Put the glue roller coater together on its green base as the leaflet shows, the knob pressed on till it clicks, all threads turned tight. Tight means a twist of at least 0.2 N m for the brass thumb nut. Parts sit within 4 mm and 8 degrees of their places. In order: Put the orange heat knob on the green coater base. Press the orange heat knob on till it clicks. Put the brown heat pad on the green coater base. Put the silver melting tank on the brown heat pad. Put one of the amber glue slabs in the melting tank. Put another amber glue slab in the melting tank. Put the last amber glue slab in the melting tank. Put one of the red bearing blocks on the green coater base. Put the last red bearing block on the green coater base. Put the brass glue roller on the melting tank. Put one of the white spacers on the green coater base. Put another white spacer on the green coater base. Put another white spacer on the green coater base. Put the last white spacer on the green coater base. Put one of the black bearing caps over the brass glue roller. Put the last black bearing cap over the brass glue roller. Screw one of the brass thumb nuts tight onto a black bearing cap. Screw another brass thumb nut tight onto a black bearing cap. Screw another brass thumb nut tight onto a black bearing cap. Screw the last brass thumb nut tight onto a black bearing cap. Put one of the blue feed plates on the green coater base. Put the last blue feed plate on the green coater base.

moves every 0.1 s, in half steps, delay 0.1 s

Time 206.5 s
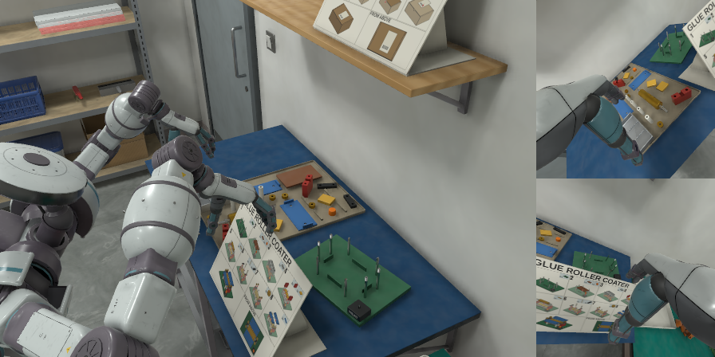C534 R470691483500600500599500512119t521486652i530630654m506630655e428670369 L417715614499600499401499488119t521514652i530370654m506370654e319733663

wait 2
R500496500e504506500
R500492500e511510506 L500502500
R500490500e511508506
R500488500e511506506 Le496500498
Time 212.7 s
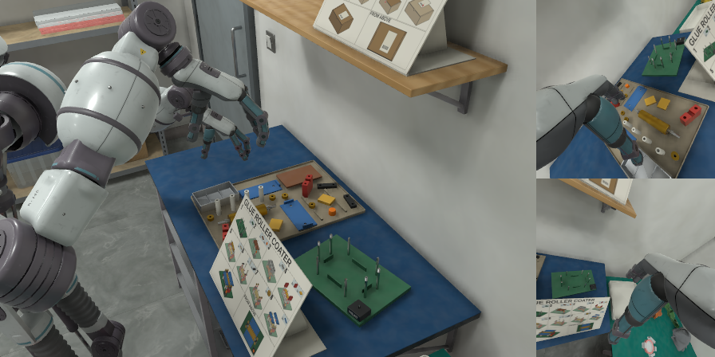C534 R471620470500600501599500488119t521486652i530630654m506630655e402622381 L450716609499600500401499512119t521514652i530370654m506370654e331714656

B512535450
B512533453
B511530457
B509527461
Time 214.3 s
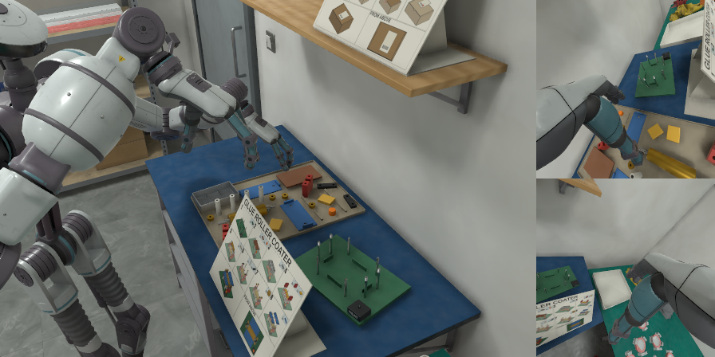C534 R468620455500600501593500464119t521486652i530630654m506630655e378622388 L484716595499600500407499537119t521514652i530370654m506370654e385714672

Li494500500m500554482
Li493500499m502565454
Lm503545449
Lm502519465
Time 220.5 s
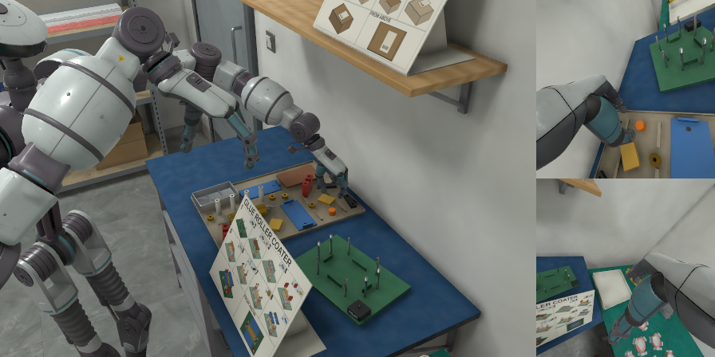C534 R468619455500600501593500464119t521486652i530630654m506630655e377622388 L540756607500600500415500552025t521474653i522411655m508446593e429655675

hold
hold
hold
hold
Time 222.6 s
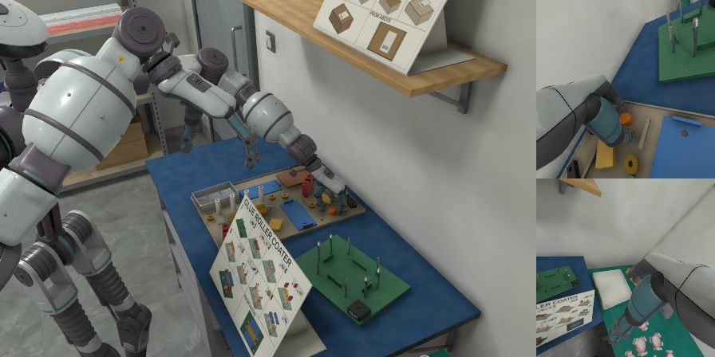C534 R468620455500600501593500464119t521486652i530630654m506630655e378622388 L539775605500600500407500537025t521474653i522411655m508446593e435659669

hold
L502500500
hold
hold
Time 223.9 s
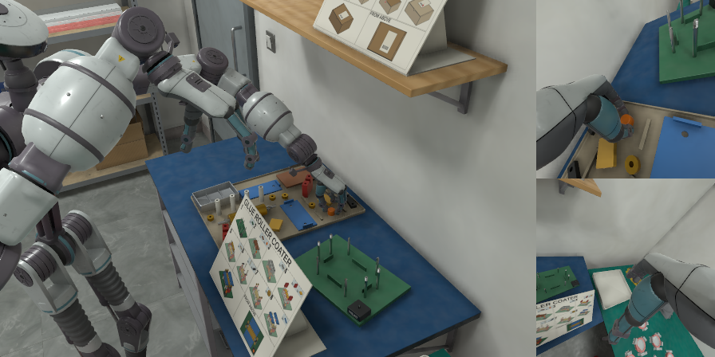C534 R468620455500600501593500464119t521486652i530630654m506630655e378622388 L539774605500600500407500537011t521464654i523420656m508446593e435659669

Lt501491497i501510496m500501496
Li501508498m500500496
Lt501490498i501508498m500500496
Li501509498m500500496
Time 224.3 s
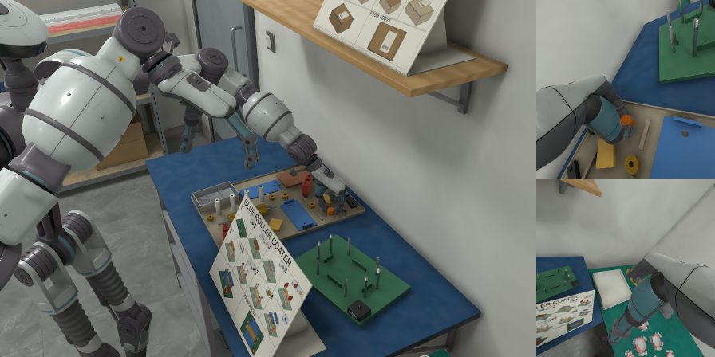C534 R468620455500600501593500464119t521486652i530630654m506630655e378622388 L539774605500600500407500537010t521464653i523422654m508446589e435659669

L500496500m500500496
L500474500
L500448500m500500496
L500426500
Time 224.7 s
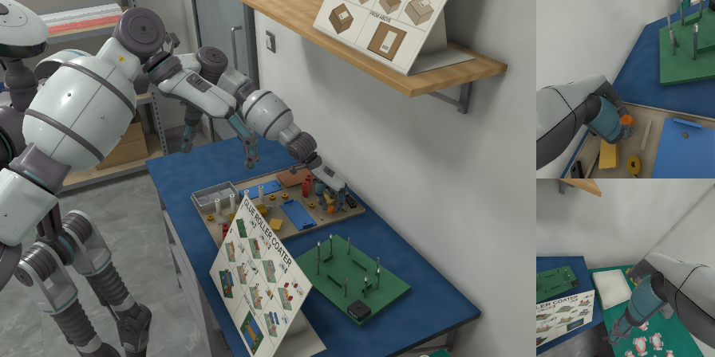C534 R468620455500600501593500464119t521486652i530630654m506630655e378622388 L540771605500600500407500537010t521464653i523422655m509446584e434658670

L500416494m500500496
L500412478500502500500
L500422456500506500500m500499498
L505448424500508502500e524488480
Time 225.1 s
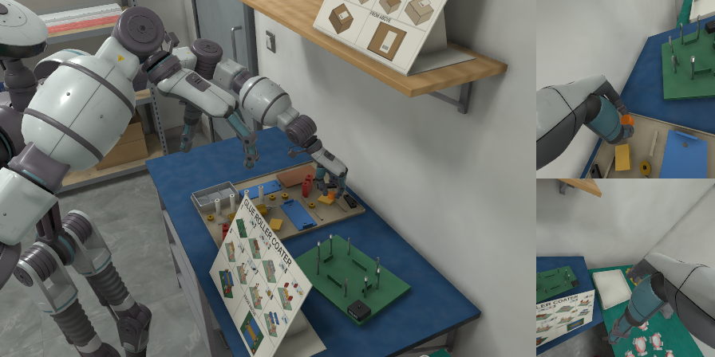C534 R468620455500600501593500464119t521486652i530630654m506630655e378622388 L539753601501600500407501538010t521464653i523422655m509446580e431653674

L509474398500512502500e542498460
L509492378500514500500e552508446
L509498374500516500500
L507500372500518500500
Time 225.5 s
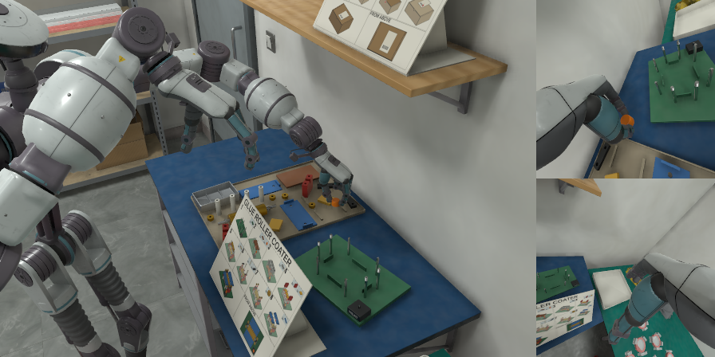C534 R468620455500600501593500464119t521486652i530630654m506630655e378622388 L541747579500600499411500546011t521464653i523422655m509445579e438652667

L505498372500518500500
L505498372500518500500e553510422
L507500372500518500500e551508418
L509500372500518498500e549510414
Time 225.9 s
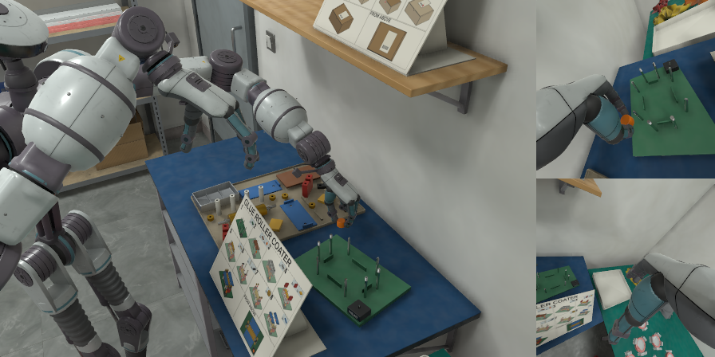C534 R468619455500600501593500464119t521486652i530630654m506630655e378622388 L543747551500600500418500558011t521464653i523422655m509445579e450655651

L507504372500520500500e545514412
L509500372498520500500e541514408
L507498372498518498500e537512404
L507498374500516498500e533512400
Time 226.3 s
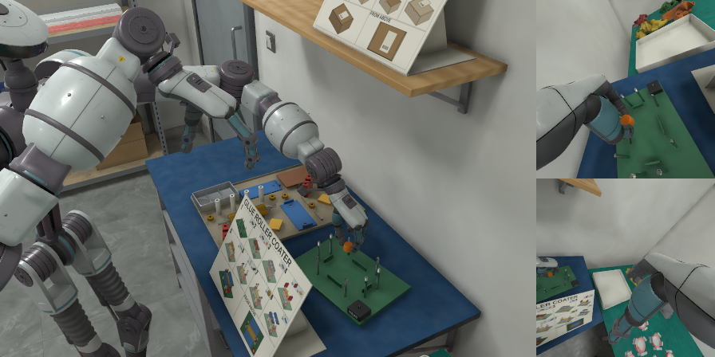C534 R468620455500600501593500464119t521486652i530630654m506630655e378622388 L545747523499600500428500569011t521464653i523422655m509445579e460658632

L505500376500516498500e529514396
L505500386500514500500e523514404
L507500400500510500500e517512412
L505514422500508498500e509516426
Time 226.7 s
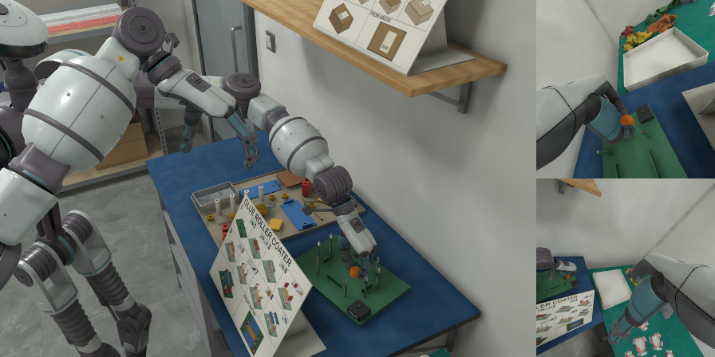C534 R468620455500600501593500464119t521486652i530630654m506630655e378622388 L546747497499600500436499577011t521464653i523422655m509445579e467661610

L504524442498506498500e502518442
L502540470
L500554490
L500548500
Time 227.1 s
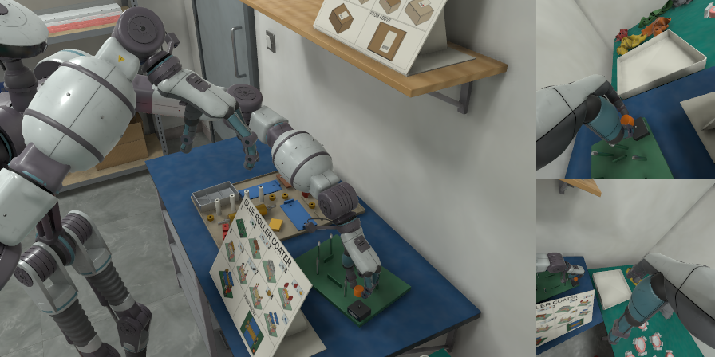C534 R468620455500600501593500464119t521486652i530630654m506630655e378622388 L547754486499600500439499579011t521464653i523422655m509445579e468665596

L502530500
L502516502
hold
hold
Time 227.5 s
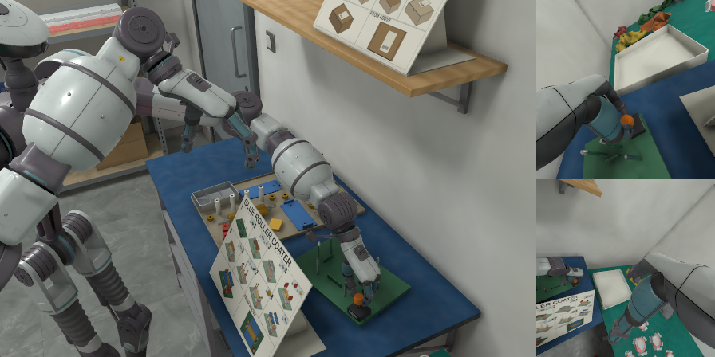C534 R468620455500600501593500464119t521486652i530630654m506630655e378622388 L547760486499600500438500579011t521464653i523422655m509445579e467670594

hold
hold
L500502500
L500506498
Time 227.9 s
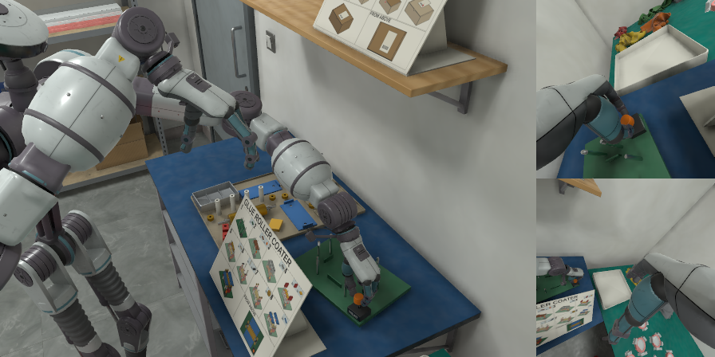C534 R468620455500600501593500464119t521486652i530630654m506630655e378622388 L547760486500600500438500579011t521464653i523422655m509445579e467670594

L500508498502500500500
L500510496
L502510496
L502512498
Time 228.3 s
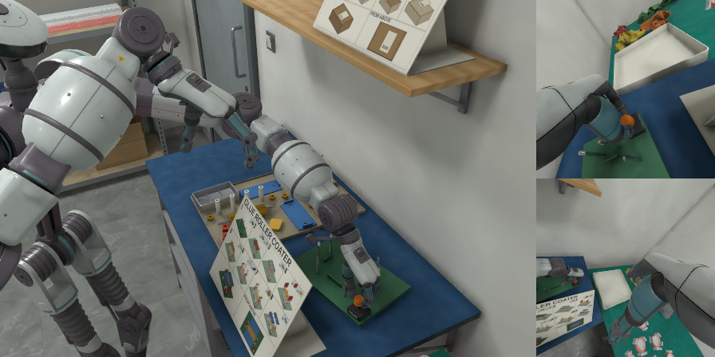C534 R468620455500600501593500464119t521486652i530630654m506630655e378622388 L547762486500600500439499579011t521464653i523422655m509445579e467670593

L502512500
L500510500
L500510502
L500510502
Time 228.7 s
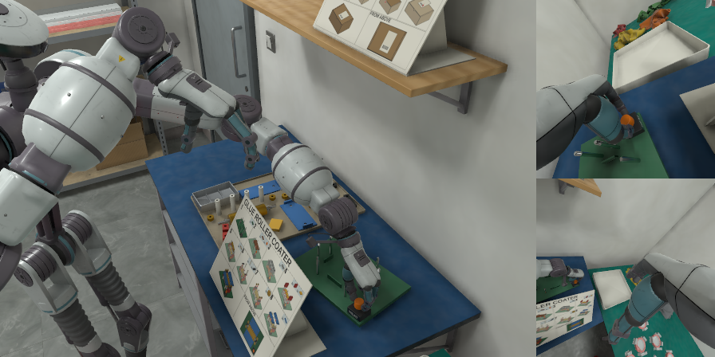C534 R468620455500600501593500464119t521486652i530630654m506630655e378622388 L547764486499600500438499579011t521464653i523422655m509445579e467672591

L500512500
L500508500
L500504500
L500500500
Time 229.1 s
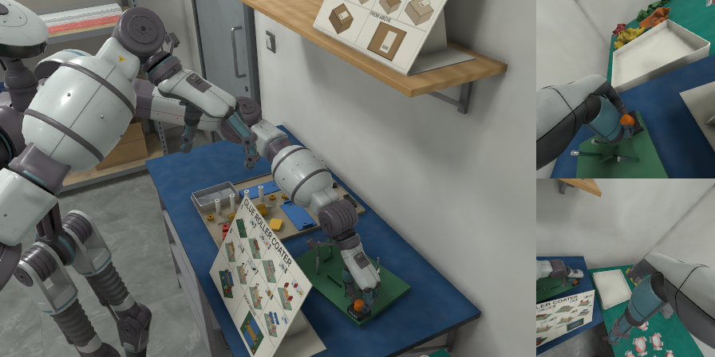C534 R468620455500600501593500464119t521486652i530630654m506630655e378622388 L547766486500600500438499579011t521464653i523422655m509445579e466673591

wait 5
Lt501494499i501507499
Lt500498500i500502500
Lt500501500i500499500
hold
Lt500501500
Lt500501500i500499500
Lt500503500i499497500
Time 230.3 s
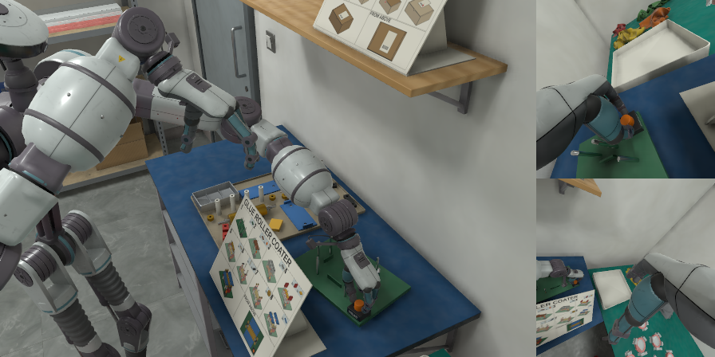C534 R468620455500600501593500464119t521486652i530630654m506630655e378622388 L547766486500600500438499579013t521466653i523420655m509445579e466673591

Lt500505500i499493500m500502504
Li499495500m500501508
Lt501501500m500501509
Lm500500504
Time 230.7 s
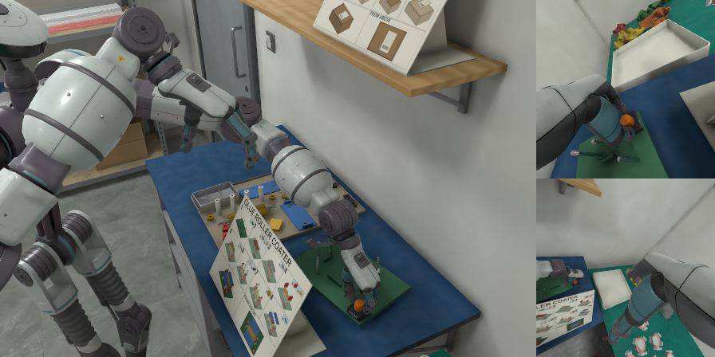C534 R468620455500600501593500464119t521486652i530630654m506630655e378622388 L547766486500600500438499579020t521471653i522414655m509446585e466673591

Lm500500503
L500498500m500500503
L500488500m500499504
L500478500m500500503
L500474500m500499502
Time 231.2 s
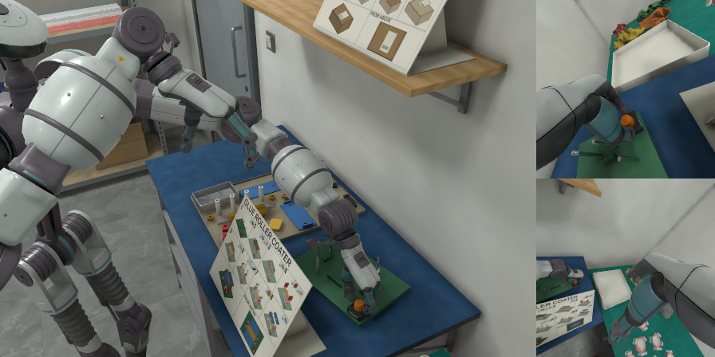C534 R468620455500600501593500464119t521486652i530630654m506630655e378622388 L547765486500600500438499579019t522470653i522414655m509447590e466673591

L498478500
L498488500m500499501
L500496500
hold
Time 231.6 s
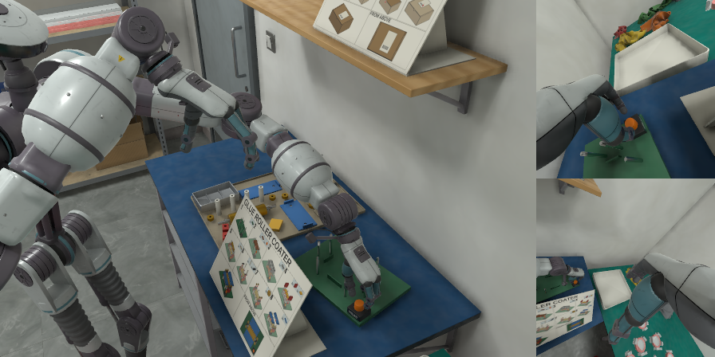C534 R468620455500600501593500464119t521486652i530630654m506630655e378622388 L547760486500600500438500579020t522470653i522414655m509446592e467670593

hold
Lt500499500i501504500
Lt500496500i501506500
L500500502i501506500
Lt500496500i501506500
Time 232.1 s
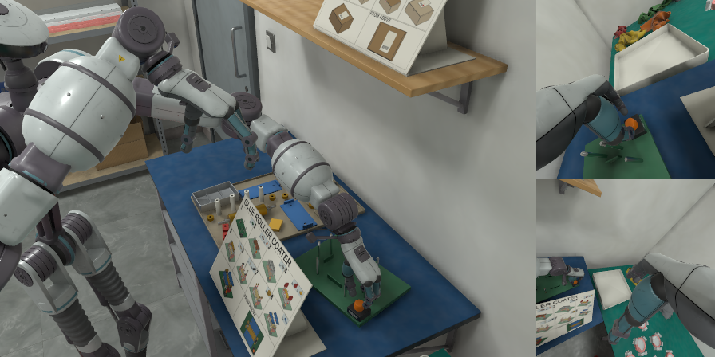C534 R468620455500600501593500464119t521486652i530630654m506630655e378622388 L547760486500600500438499579015t522467653i523418655m509445593e467670593

Lt499497500i500506500
Lt499497500i500506500
Lt500497500i501506500
Lt500496500i501506500
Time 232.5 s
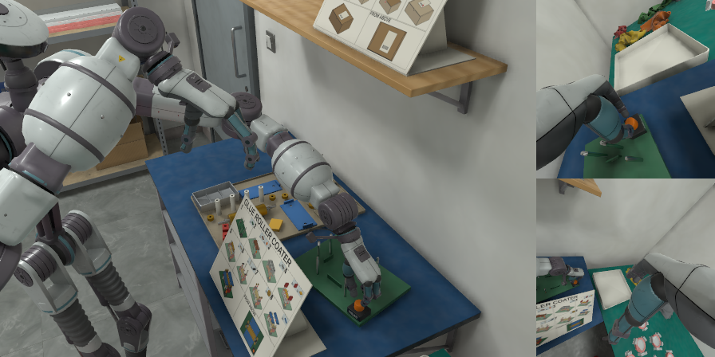C534 R468620455500600501593500464119t521486652i530630654m506630655e378622388 L547760486500600500438499579008t521464653i524425655m509445593e467670593

Lt500496500i501506500
Lt500496500i501506500
Lt500496500i500505499
Lt500496500i500504499
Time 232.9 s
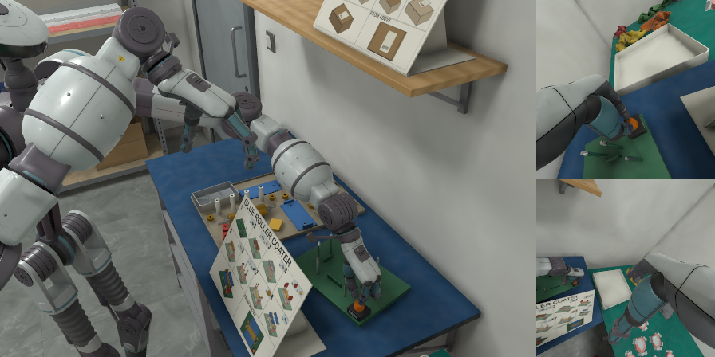C534 R468620455500600501593500464119t521486652i530630654m506630655e378622387 L547760486500600500438499579000t521459653i525433656m509445593e467670593

Lt500496500i500502500
Lt500496500
Lt500496500
Lt500496500
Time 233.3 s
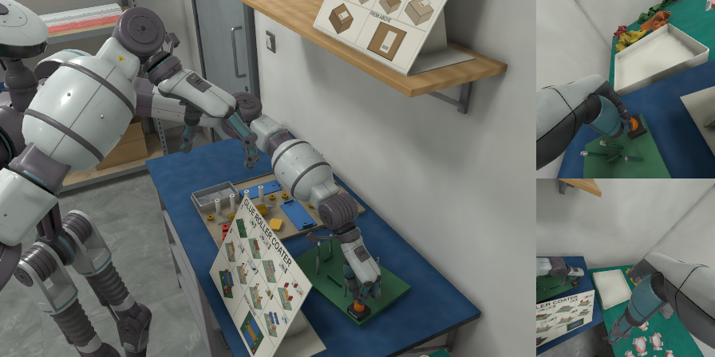C534 R468620455500600501593500464119t521486652i530630654m506630655e378622388 L547760486500600500438499579000t522454653i525435655m509445593e467670593

L500502500t500495500
L500502502t500496499i501505499
Lt500494498i501508498m500501496
L500500502t500497499i500504499
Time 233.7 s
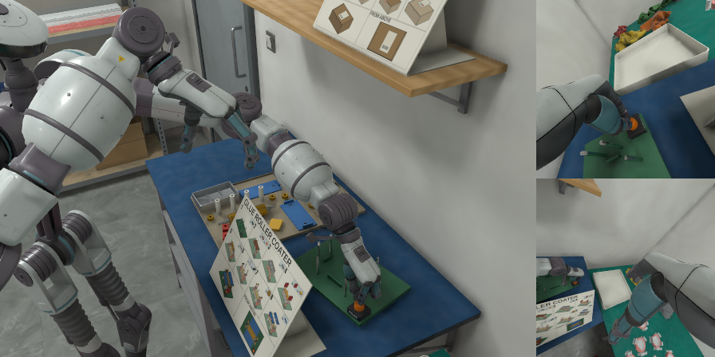C534 R468620455500600501593500464119t521486652i530630654m506630655e378622387 L547760486500600500438499579000t521452653i525436655m509445593e467670593

Lm500500496
L500502502t500496499i500503499m500500497
Li501504499m500499497
Li501503499m500500498
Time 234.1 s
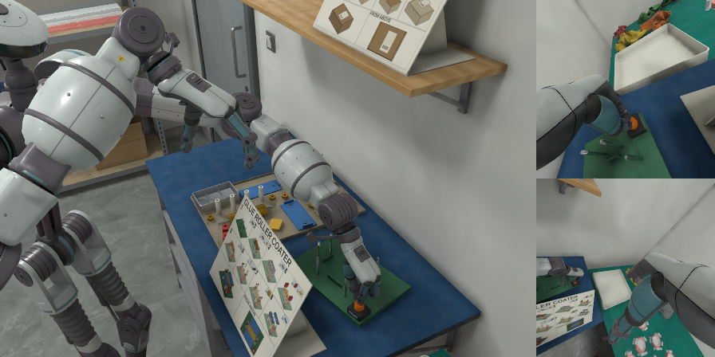C534 R468620455500600501593500464119t521486652i530630654m506630655e378622388 L547761486500600500438499579000t521452653i525435655m509446587e467670593

L500500502500500498500
Lt500498499i500502499
Lt500498499i500499500m500500502
Lm500500504
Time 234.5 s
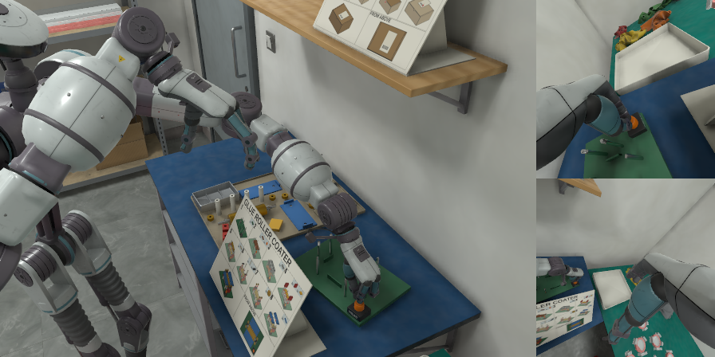C534 R468620455500600501593500464119t521486652i530630654m506630655e378622388 L548761487500600500438500579000t521453654i526437654m509446586e467670594

Lm500500504
hold
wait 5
L498502500
L500506500
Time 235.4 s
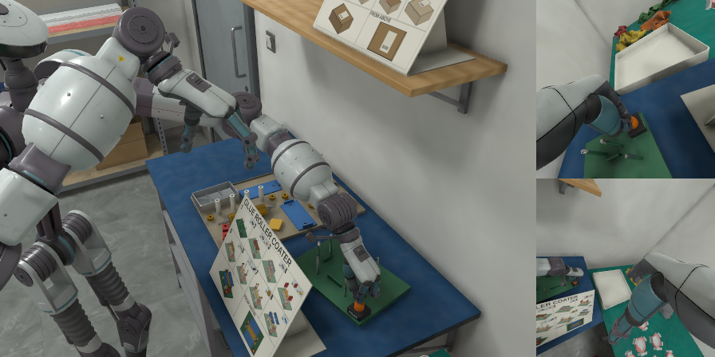C534 R468620455500600501593500464119t521486652i530630654m506630655e378622388 L547761487500600500438500579000t521454653i526437654m509446590e467670594

L500512502t500497499
L500514500
L500518502
L500524502
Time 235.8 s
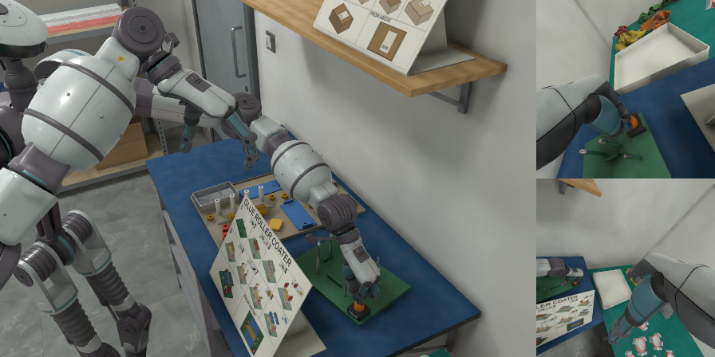C534 R468620455500600501593500464119t521486652i530630654m506630655e378622388 L547761487501600500439500579000t521454653i526438654m509446590e467671594

L500528502t501487496i501508497m500500499
L500534504t503475491i504518492m500500497
L498538504t504469487i505524488m500500496
L498542506t504471489i505520490m500500496
